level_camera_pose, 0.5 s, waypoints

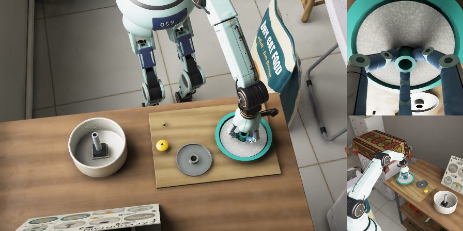R 219 1575 829, 0 100 0, -31 0 -95, 26, tips 0 -20 146, 18 11 145, -19 11 146. Base. Camera 1622, -1 87 50, 100 1 0
R555894457500600500469500405026t500500500i500500500m500500500 B500500500

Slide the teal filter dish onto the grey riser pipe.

R555888457500600500469500405011t500523487i473484481m529483480
